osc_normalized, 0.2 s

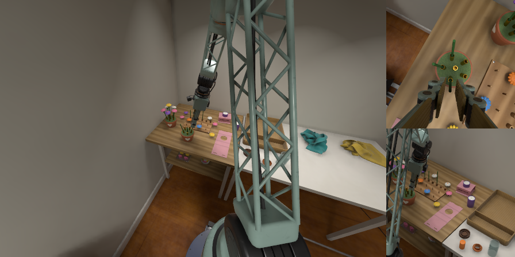R 711 -181 164, 16 16 -98, 87 -49 6, 22. Base. Head -28 40. Camera 55 170 740, 68 -36 -64, -47 -88 0

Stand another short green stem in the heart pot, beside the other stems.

[-0.014, -0.014, 0.075, 0.000, 0.000, 0.000, 0.75, 0.000, 0.000, 0.000, 0.000, 0.000]
